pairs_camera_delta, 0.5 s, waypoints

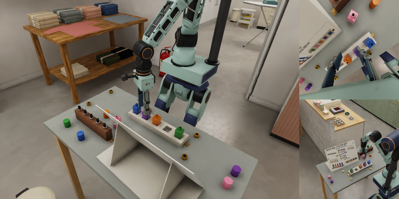R -30 35 927, -2 82 58, -40 -53 75, 58. Base. Camera 701, 2 -81 -58

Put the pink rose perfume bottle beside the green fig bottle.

position x=-113 y=-2 z=-5 rotation rx=-0.6 ry=+29.9 rz=+21.4 | base forward=+1 left=+0 turn_left=+0.0
